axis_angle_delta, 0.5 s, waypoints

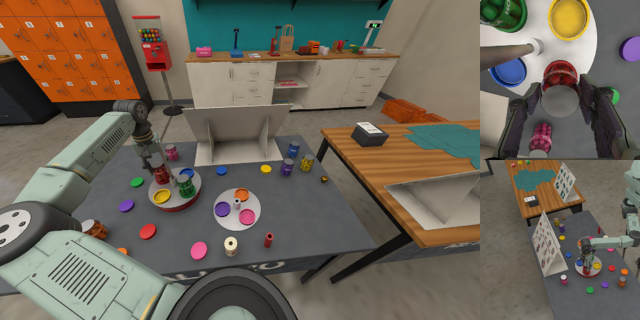R 738 276 884, 0 0 -100, -29 96 0, 54. Base. Camera 239 -9 1354, 73 -8 -68, -11 -99 0

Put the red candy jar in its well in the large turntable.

position: 0.0 0.0 -0.7; gripper: 4.5
base: 0.0 0.0 0.0
